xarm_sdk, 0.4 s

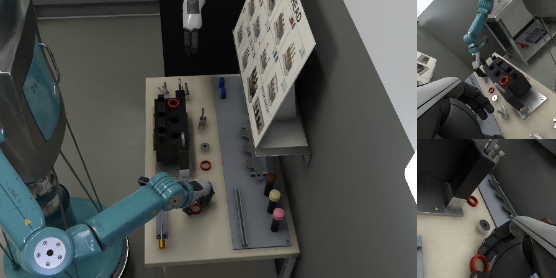R 491 -201 15, 0 -1 -100, 79 61 0, 25, tips 15 25 124, 23 66 126, 6 66 125. L 509 226 217, 0 0 -100, 0 100 0, 36, tips 15 -21 124, 24 -72 126, 7 -72 125. Base. Camera 447 -846 1075, 7 64 -77, 100 -9 2
right.set_servo_cartesian([491.0, -201.4, 14.9, -179.8, 0.3, 127.5])
right.set_gripper_position(225)
right.move_thumb(15.5, 25.5, 124.3)
right.move_index(23.3, 66.1, 125.5)
right.move_middle(6.2, 65.8, 125.2)
left.set_servo_cartesian([509.2, 226.4, 216.7, 180.0, 0.0, 179.8])
left.set_gripper_position(317)
left.move_thumb(15.3, -21.4, 124.0)
left.move_index(23.9, -72.3, 125.5)
left.move_middle(6.6, -72.2, 125.2)
base.move(0.0, 0.0, 0.0)

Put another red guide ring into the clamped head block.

right.set_servo_cartesian([490.7, -201.2, 32.6, -179.8, 0.3, 127.5])
right.set_gripper_position(93)
right.move_thumb(16.2, 32.1, 123.4)
right.move_index(23.4, 63.5, 124.7)
right.move_middle(6.2, 62.4, 124.3)
left.set_servo_cartesian([509.2, 226.5, 216.5, 180.0, 0.0, 179.8])
left.set_gripper_position(315)
left.move_thumb(15.4, -21.8, 124.3)
left.move_index(23.8, -72.4, 125.5)
left.move_middle(6.7, -72.4, 125.3)
base.move(-0.2, 0.0, 0.0)
